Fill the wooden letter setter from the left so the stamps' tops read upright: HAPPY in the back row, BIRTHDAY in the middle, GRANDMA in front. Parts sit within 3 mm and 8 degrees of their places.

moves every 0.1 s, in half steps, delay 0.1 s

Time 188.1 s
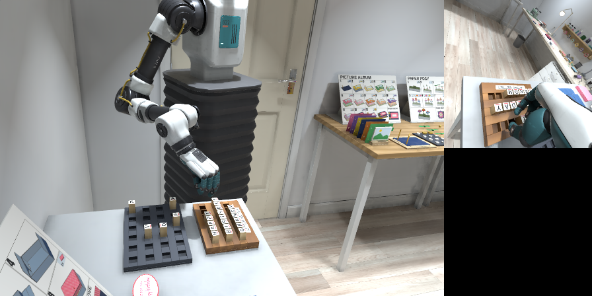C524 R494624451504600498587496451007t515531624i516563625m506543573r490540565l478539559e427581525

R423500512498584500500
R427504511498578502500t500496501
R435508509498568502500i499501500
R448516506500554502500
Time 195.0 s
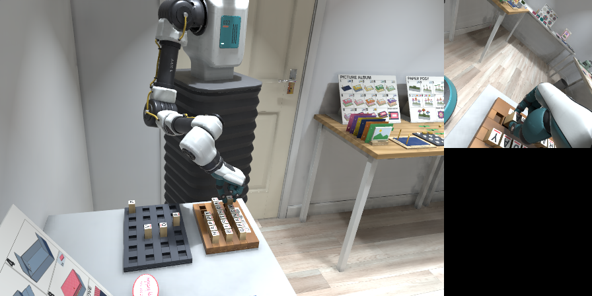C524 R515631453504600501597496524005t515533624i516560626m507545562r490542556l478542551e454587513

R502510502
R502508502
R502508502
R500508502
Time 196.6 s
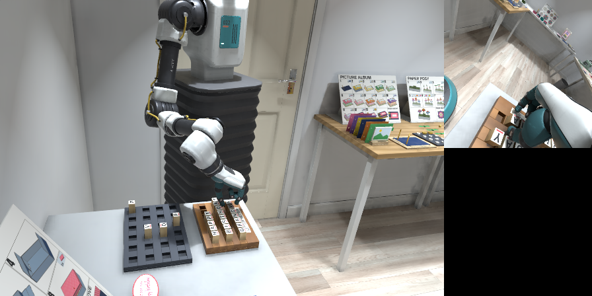C524 R515633453504600501597496524017t515525624i515569626m506543572r490540562l478539558e455587514

R502478502r500500502l501500501
R500460502r500500502
R495444503
R489432506t500494500i499506500
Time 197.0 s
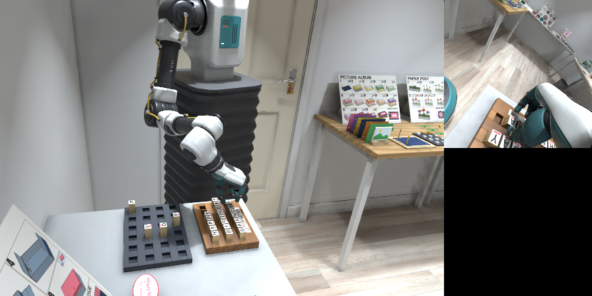C524 R515629453504600501597496524017t515525624i515569626m506543574r490540565l479539560e454587513

R480422510500498500500
R471418516
R461422520t500486500i500513500
R457430521t500495500i500504499
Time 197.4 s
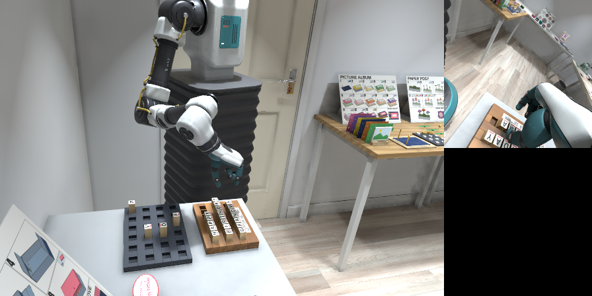C524 R511615455504600501597496525025t515520624i515575626m506543574r490540565l479539560e445584510

R459448520t500486500i500513499
R467466519t500479499i500521499
R482482512t501477498i501522498
R497492505i501513498
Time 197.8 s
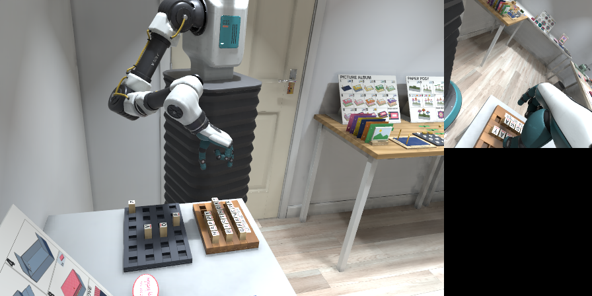C524 R503604459504600501597496525051t514503625i514593626m506543574r490540565l479539560e426575506

hold
Rt500498500
hold
hold
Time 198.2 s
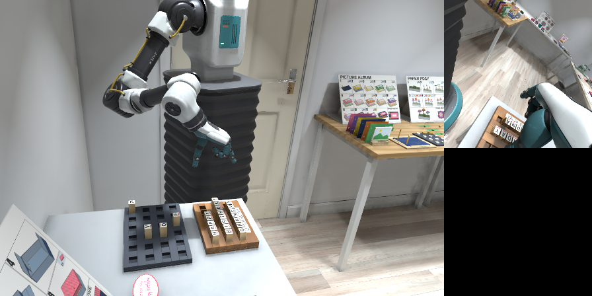C524 R502603459504600501597496525072t515488623i515606624m506543574r490540565l479539560e424574505

hold
hold
hold
hold
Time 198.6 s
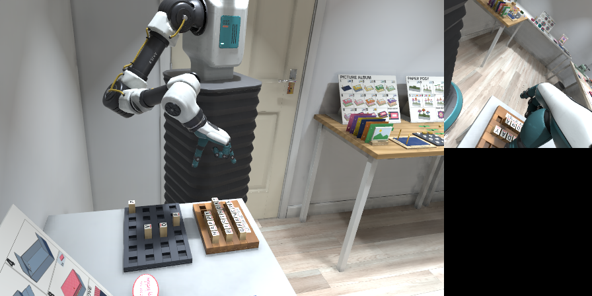C524 R502603459504600501597496525072t515488623i515606624m506543574r490540565l479539560e424574505

hold
hold
hold
hold
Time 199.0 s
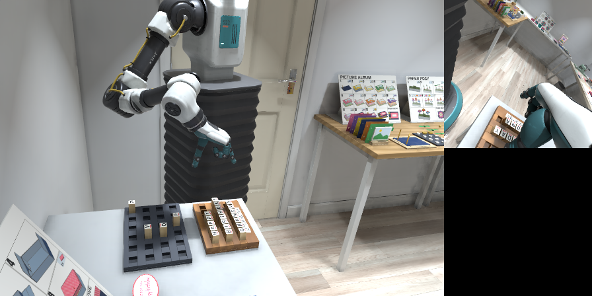C524 R502603459504600501597496525072t515488623i515606624m506543574r490540565l479539560e424574505

done
